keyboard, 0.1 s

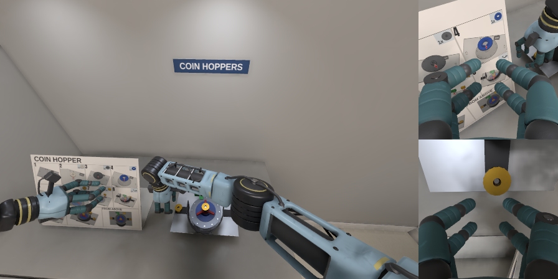R -170 595 305, 1 100 -1, -6 -1 -100, 34, tips 18 -24 131, 19 26 131, -19 23 131, -19 -24 131. L -368 436 266, 46 57 68, 83 0 -56, 18, tips 18 17 130, 19 -17 131, -19 -17 131, -19 17 131. Base. Camera 664, 0 63 78, 100 0 0

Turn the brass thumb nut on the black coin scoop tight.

R> d18 s7 x3
